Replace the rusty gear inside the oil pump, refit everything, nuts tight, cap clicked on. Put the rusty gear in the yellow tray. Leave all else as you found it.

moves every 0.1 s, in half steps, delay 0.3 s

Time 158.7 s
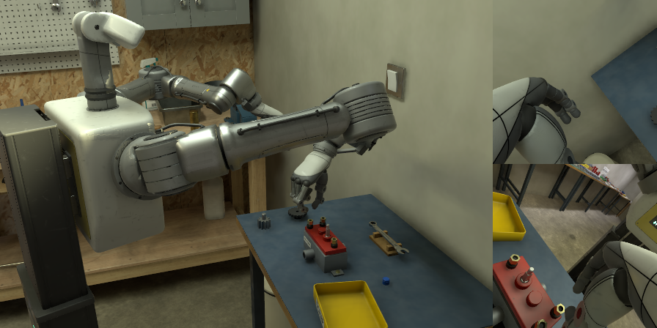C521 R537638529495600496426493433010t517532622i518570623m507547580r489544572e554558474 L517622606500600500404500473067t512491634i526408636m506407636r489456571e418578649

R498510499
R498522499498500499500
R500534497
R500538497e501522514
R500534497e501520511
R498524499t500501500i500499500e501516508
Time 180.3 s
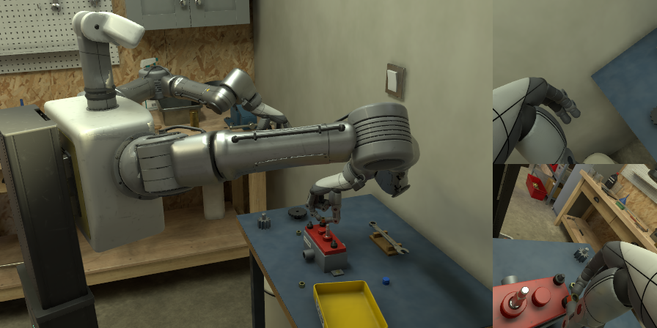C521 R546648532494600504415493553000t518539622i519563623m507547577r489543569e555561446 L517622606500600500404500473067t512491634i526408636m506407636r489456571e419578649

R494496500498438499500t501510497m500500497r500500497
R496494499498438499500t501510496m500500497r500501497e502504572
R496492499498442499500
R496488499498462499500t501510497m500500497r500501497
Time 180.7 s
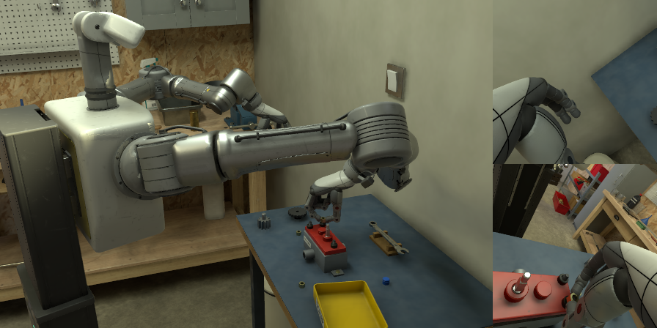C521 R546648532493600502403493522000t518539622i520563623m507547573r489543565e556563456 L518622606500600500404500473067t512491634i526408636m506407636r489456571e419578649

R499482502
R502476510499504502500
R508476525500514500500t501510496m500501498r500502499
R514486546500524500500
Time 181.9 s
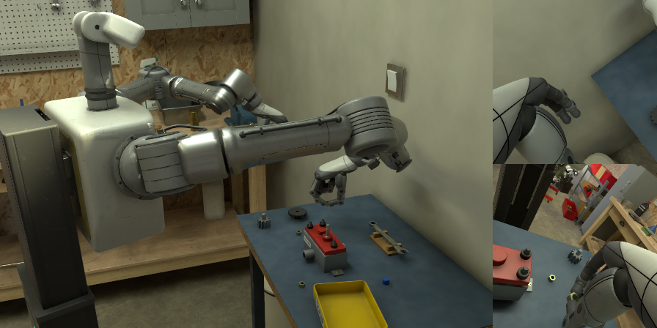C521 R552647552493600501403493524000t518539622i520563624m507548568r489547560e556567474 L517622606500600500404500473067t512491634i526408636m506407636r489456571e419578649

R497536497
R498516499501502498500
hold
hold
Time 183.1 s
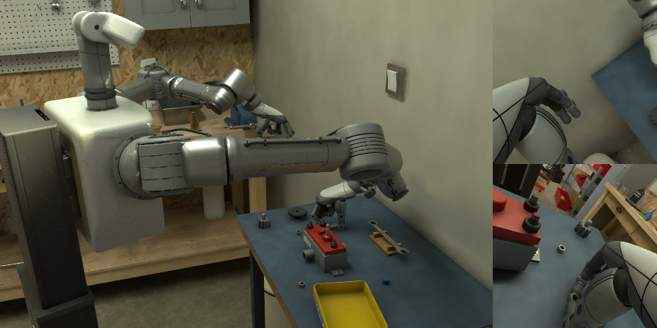C521 R553667555494600502405493529002t518538622i519564623m507548568r489547560e555580478 L517622606500600500404500473067t512491634i526408636m506407636r489456571e418578649

R498470496t499493500i499507500m500499505r500498504
R496440492500502500500m500499506r500499506
R493420484500506500500i499502500m500500506r500499506
R483418455500516500500m499500507r500499506e506436437
R476430427500524500500r500498505e503434403
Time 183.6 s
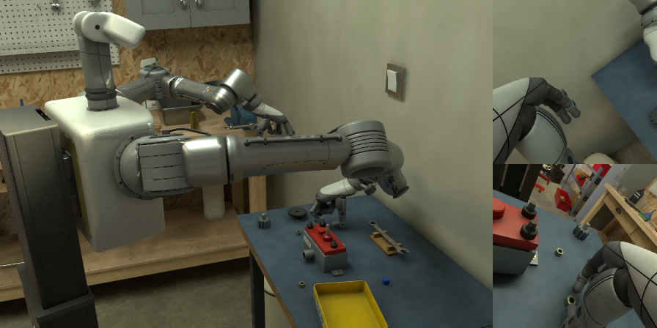C521 R553663554494600502405493529010t517533622i519570623m507548570r489545563e556578478 L517622606500600500404500473067t512491634i526408636m506407636r489456571e418578649

R473442411502528501500m500500504
R473454414502526501500m500500502
R481468436500520503500r500500501
R485480461499512502500m500500501
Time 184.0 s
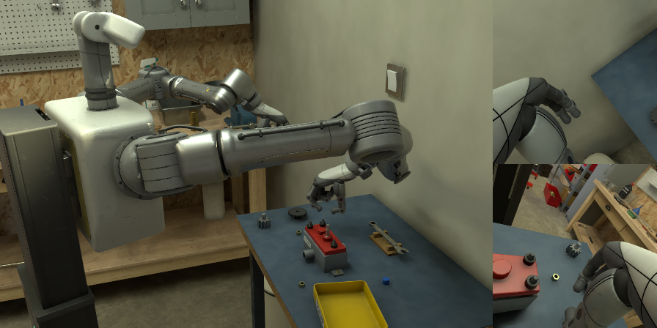C521 R549647544495600503409494541012t516531622i518570623m506547578r489544570e556565464 L517622606500600500404500473067t512491634i526408636m506407636r489456571e418578649

R493490484499506502500
hold
hold
hold
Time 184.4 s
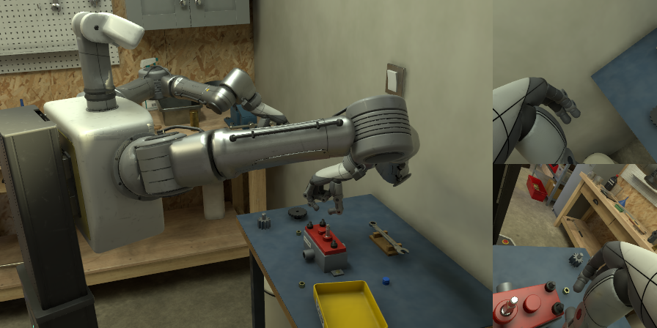C521 R546641532495600504415494552012t516531622i518570623m507547580r489543571e554558445 L517622606500600500404500473067t512491634i526408636m506407636r489456571e418578649

R497510497
R497522497
R497534497
R498538499
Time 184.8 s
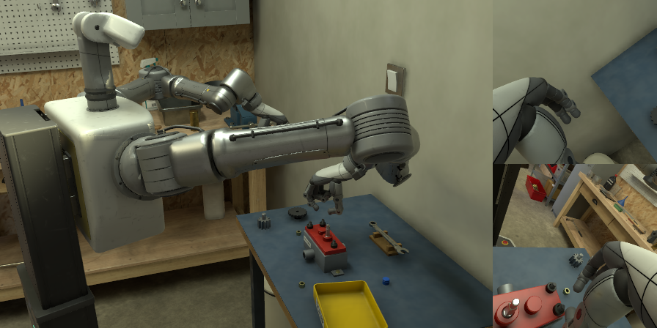C521 R546641532494600504415493553012t516531622i518570623m507547580r489543571e554558445 L517622606500600500404500473067t512491634i526408636m506407636r489456571e419578649

R498534499
R496522499t500501500i500499500
R496512499500502500500t500504500i500496500
hold
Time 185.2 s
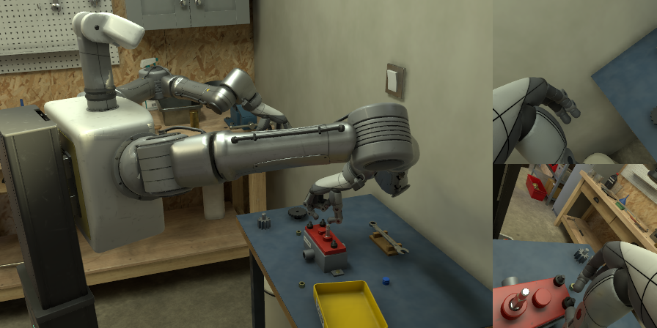C521 R546650532494600504415493553012t516531622i518570623m507547580r489543571e555562446 L517622606500600500404500473067t512491634i526408636m506407636r489456571e419578649

R498500499500500500500t500503501i500495500
Rt500503501i500495500
Rt501503501
Rt500501501i500499500
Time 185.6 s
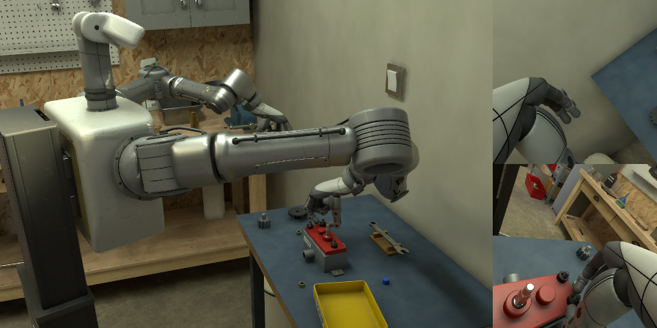C521 R546651532494600503416493553007t517534622i518567624m507547580r489543571e555563446 L517621606500600500404500473067t512491634i526408636m506407636r489456571e419578649

Rt500502499i501497498r500500499
Rt500504498i501494497m500500497r500500497
R498500499t500507498i501492497
R498490499t500506498m500500496r500500497
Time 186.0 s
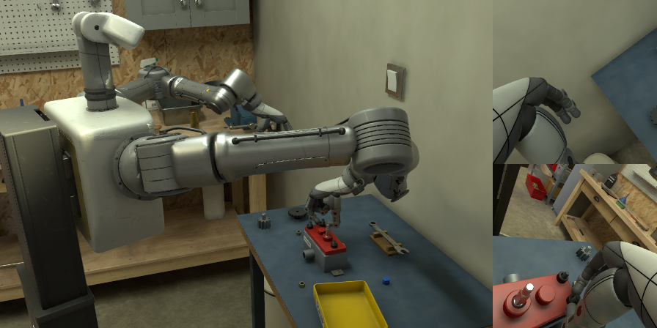C521 R546651532494600503416493553005t517535622i518565624m507547580r489543571e555563446 L517622606500600500404500473067t512491634i526408636m506407636r489456571e419578649

R497480500t500506499m500500497r500500497
R497468500t500507498m500500497r500500497
R500462503t500507498m500500497r500500497
R517466517t500507498m500500497r500501497
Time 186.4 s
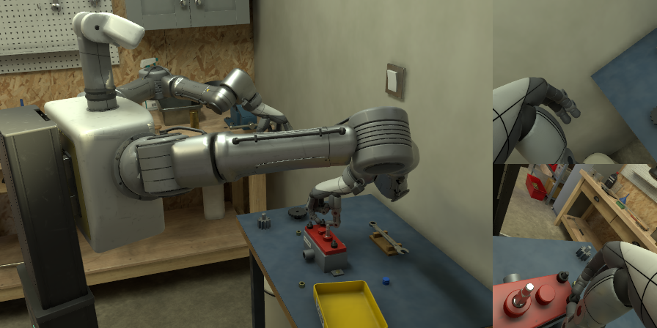C521 R546649532494600504415493553003t517536621i519563623m507547575r489543567e555562446 L517622606500600500404500473067t512491634i526408636m506407636r489456571e419578649

R537478534
R546508544t500507498m500500497r500501497
R548538546
R529568530t500507498m500501497r500501498e509548555
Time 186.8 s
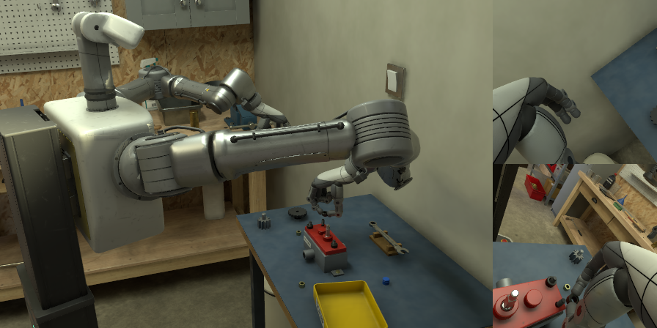C521 R550643536494600504415493553003t517536622i519563623m507547572r489544563e555560448 L517621606500600500404500473067t512491634i526408636m506407636r489456571e418578649

R511584512
R498582499
R497568497t500507498r500501499
R497544497
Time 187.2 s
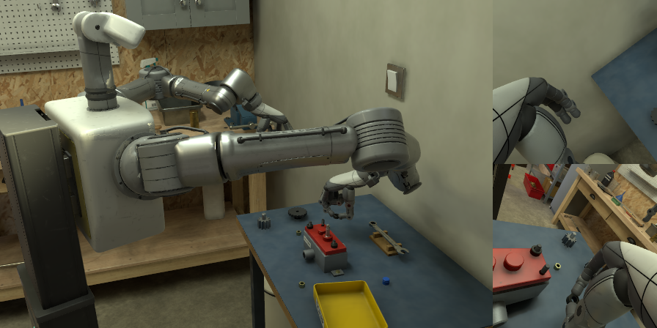C521 R557655542493600503415493553003t517536622i519563623m507548569r489545561e557569458 L518622606500600500404500473067t512491634i526408636m506407636r489456571e419578649

R497526497
R498510499
hold
hold
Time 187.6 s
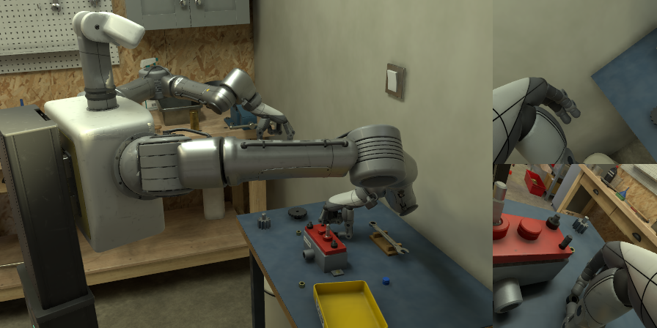C521 R556666542494600503415493553004t517536622i519563623m507548568r489546560e557576460 L517622606500600500404500473067t512491634i526408636m506407636r489456571e418578649

hold
Rt500505499i501495498
Rt500502499i500498499
Rt500499500i500501500
hold
Rt500499500i500501500
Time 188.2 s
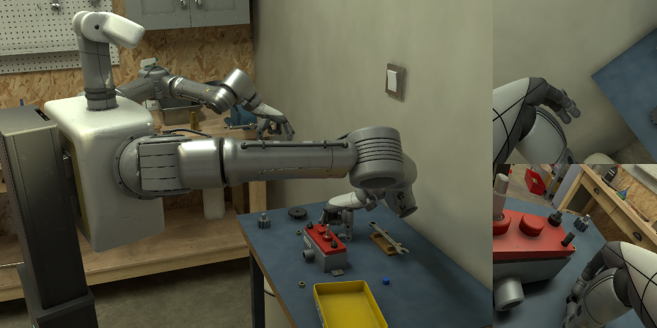C521 R556666542494600503415493553004t517536622i519563623m507548568r489546560e557576460 L517622606500600500404500473067t512491634i526408636m506407636r489456571e418578649

R498498499t500499500i500501500
R498488499t499497500i499503500
R497474500t499496500i499504500
R497448500m500500502r500499502
R497424500t500499500i500502500m500499506r500499505
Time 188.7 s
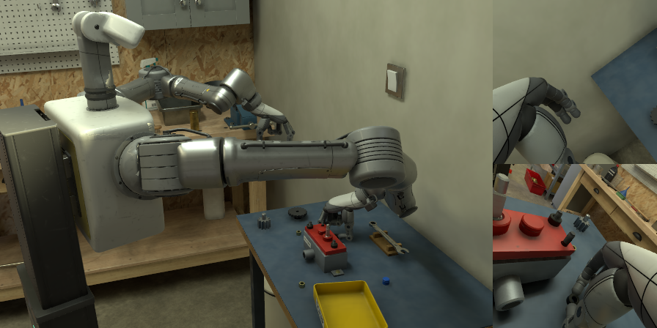C521 R556667542494600503415493553006t517535621i519565623m507548568r489546560e557576460 L517622606500600500404500473067t512491634i526408636m506407636r489456571e418578649

R498406496t500500501m500498508r500497507
R496398492500492500500i500501500m500499508r500498507
R494402476500472500500r500499506
R489412457499450502500m500501503
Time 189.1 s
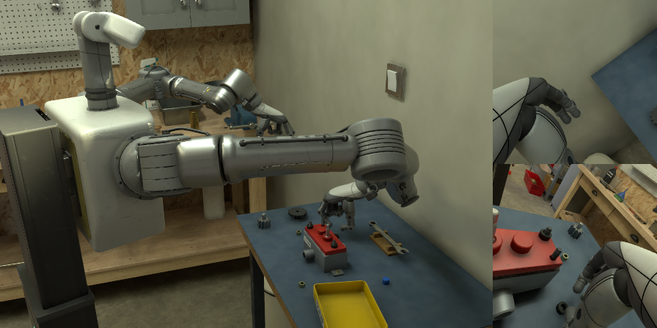C521 R556655542494600504416493553011t517531621i518569623m507547572r489545564e557567457 L517622606500600500404500473067t512491634i526408636m506407636r489456571e418578649

R485438437499430502500e494464516
R481464424499414502500r500500501
R479484419499406502500m500500501
R479494417497406500500
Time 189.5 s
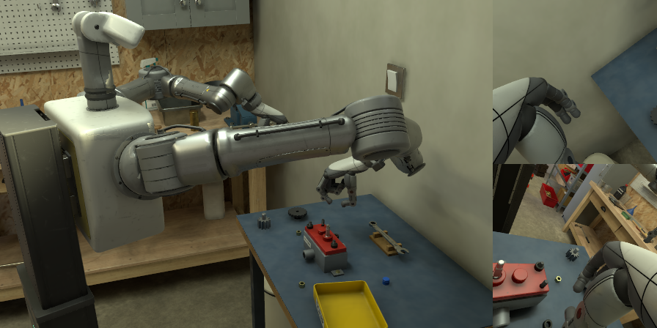C521 R555636536494600503405493531011t516531622i518570623m507547579r489543571e555557455 L517622606500600500404500473067t512491634i526408636m506407636r489456571e418578649

R479498417497406500500
R479504419497408500500
R481522429496418502500e498490512
R487538444494436500500
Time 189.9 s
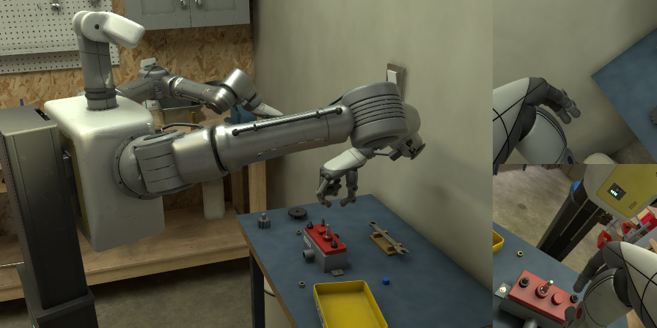C521 R551633519494600499406494467011t516531622i518570623m507547580r489543571e554553456 L517622606500600500404500473067t512491634i526408636m506407636r489456571e419578649

R492540467497462500500
R495532488
R497518497498496499500
hold
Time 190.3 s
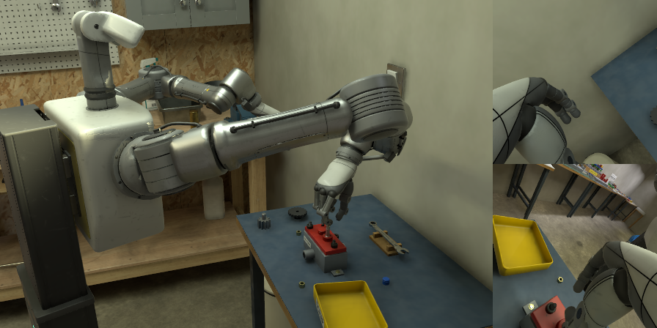C521 R549637506495600495432493427011t516531622i518570623m507547580r489543571e554552456 L517621606500600500404500473067t512491634i526408636m506407636r489456571e418577649

hold
hold
R497510497
R500522497502500501500
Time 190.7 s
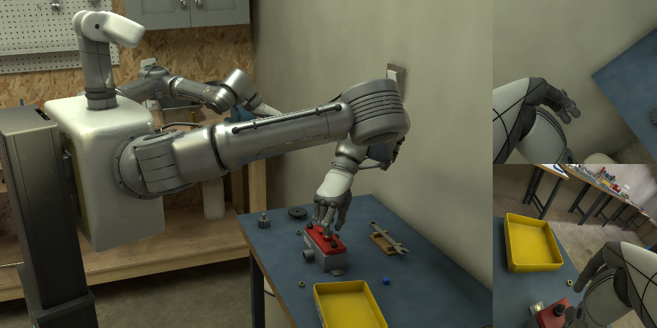C521 R548641505496600494437493422011t516531622i518570623m507547580r489543571e555554457 L517622606500600500404500473067t512491634i526408636m506407636r489456571e419577649

R500534497
R501538498
R498534499
R497524500t500502500i500499500
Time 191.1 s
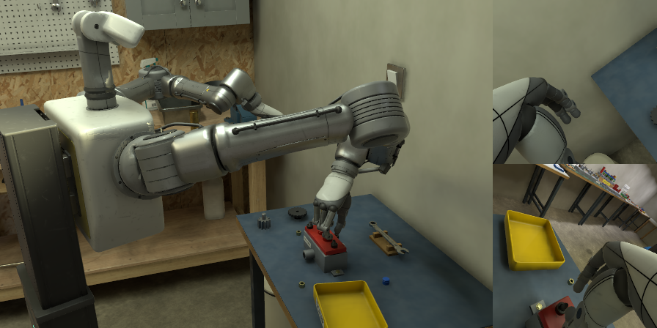C521 R548644505495600495437493422011t516531622i518570623m507547580r489543571e555555457 L517622606500600500404500473067t512491634i526408636m506407636r489456571e418577649

R497512500t501505500i500495500
R498502499500502500500t501505500
Rt501504500i501495500
R497500497500500500500t501504500i501495500
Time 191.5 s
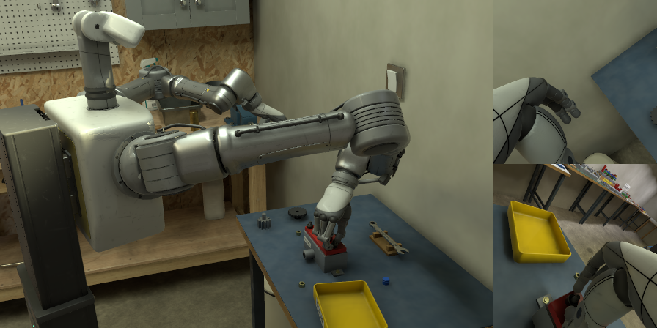C521 R548651505495600495437493422009t517533622i518569624m507547580r489543571e556559459 L517622606500600500404500473067t512491634i526408636m506407636r489456571e418577649

Rt500501500i500499500
Rt500503499i500497498m500500499r500500499
Rt501506498i501494497m500500496r500500497
Rt500507498i501493497
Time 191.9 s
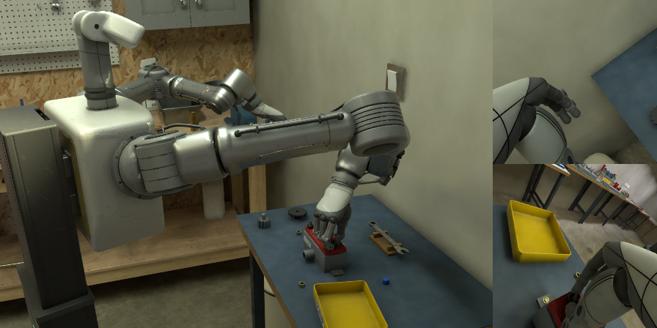C521 R548651505495600495437493423004t517536622i519565624m507547580r489543571e556560459 L517622606500600500404500473067t512491634i526408636m506407636r489456571e418577649

Rt500508498m500500497r500500497
Rt500508498m500500497r500500497
R498494499t500507498m500500497r500500497
R498484499t500507498i501493497m500500497r500500497
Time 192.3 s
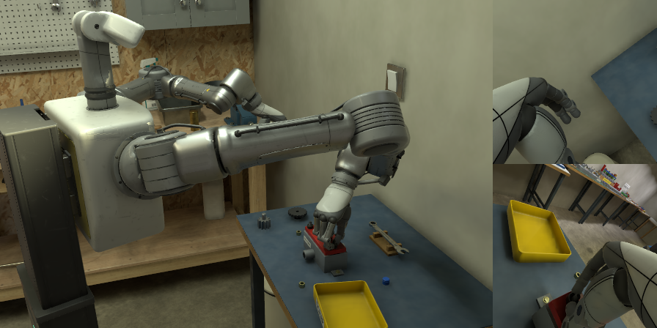C521 R548651505495600495437493423003t517537622i519564623m507547576r489543568e556560459 L517622606500600500404500473067t512491634i526408636m506407636r489456571e418577649

R500470497t500507498m500500497r500501497
R500458497
R519460493500492500500t500507498m500500497r500501497
R553474484500482500500
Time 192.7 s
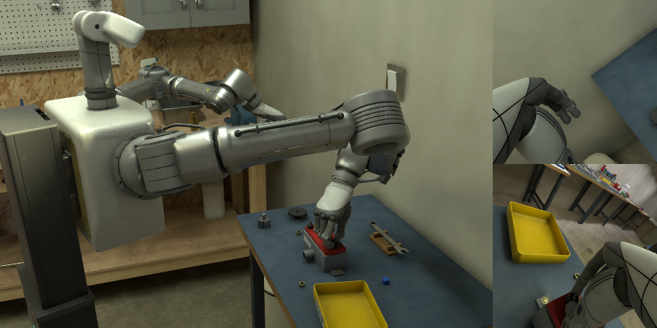C521 R548649505495600495437493423002t517537622i519564623m507547573r489544565e556559459 L517622606500600500404500473067t512491634i526408636m506407636r489456571e418577649

R580496476500472500500t500507498m500501497r500501498e500498513
R593514474500468500500e502506520
R579540478498472499500
R551572486500482497500r500501499
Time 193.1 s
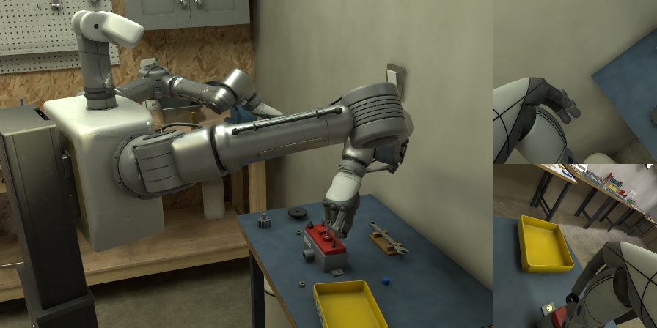C521 R556643503495600495444493418003t517537622i519564623m507547569r489545561e555555457 L517621606500600500404500473067t512491634i526408636m506407636r489456571e418577649

R525588492500490497500
R507586495
R498568499
R497544500
